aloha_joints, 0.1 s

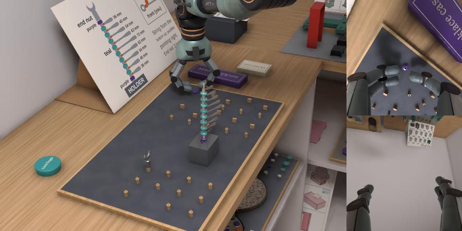R joints 103 137 134 -57 106 130, 104 -431 1607, 79 -46 -39, 52 85 5, 126, tips 0 -75 146, 12 74 147, -12 74 147. L joints 36 6 36 5 -72 70, 571 297 848, 0 0 -100, -26 -97 0, 18, tips 0 18 130, 12 -17 131, -12 -17 131. Torso joints 900. Base. Camera -568 797 1537, 80 -30 -53, -38 -92 -5
[0.625, 0.102, 0.630, 0.088, -1.258, 1.223, 0.14, 0.000, 0.018, 0.130, 0.012, -0.017, 0.131, -0.012, -0.017, 0.131, 1.803, 2.400, 2.332, -0.990, 1.852, 2.260, 1.00, 0.000, -0.075, 0.146, 0.012, 0.074, 0.147, -0.012, 0.074, 0.147, 0.900, 0.000, 0.000, 0.000]

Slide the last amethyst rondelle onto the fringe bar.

[0.618, 0.103, 0.652, 0.089, -1.272, 1.224, 0.14, 0.000, 0.018, 0.130, 0.012, -0.017, 0.131, -0.012, -0.017, 0.131, 1.791, 2.418, 2.323, -0.985, 1.837, 2.251, 1.00, 0.000, -0.075, 0.146, 0.012, 0.074, 0.147, -0.012, 0.074, 0.147, 0.892, 0.000, 0.000, 0.000]
